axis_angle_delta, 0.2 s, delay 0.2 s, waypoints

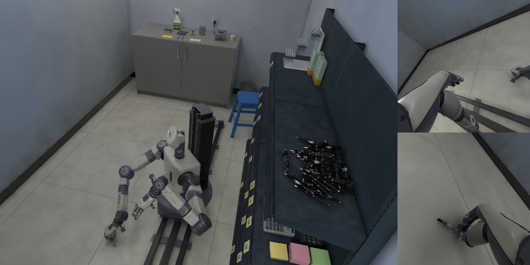R 602 14 15, -4 0 -100, 100 -5 -4, 5, tips 12 33 125, 23 53 125, 7 54 125, -10 40 63, -21 39 57. L 430 301 560, 0 0 -100, -100 0 0, 96, tips 15 12 123, 21 -106 124, 4 -106 125, -13 -107 122, -28 -104 102. Base. Camera 742 1332 1890, -43 -69 -58, -87 49 6

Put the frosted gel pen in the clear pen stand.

right position: 0.1 -0.1 0.5; rotation: 0.25 -0.80 0.55 0.1; gripper: 0.0; thumb: 0.3 1.6 -0.4; index: -0.1 -0.4 -0.2; middle: 0.0 -0.4 -0.2; ring: 0.0 0.0 -0.3; little: 0.1 0.0 -0.3
left position: 0.0 0.0 0.0; rotation: -0.29 0.96 -0.01 0.1
base: 0.0 0.0 0.0
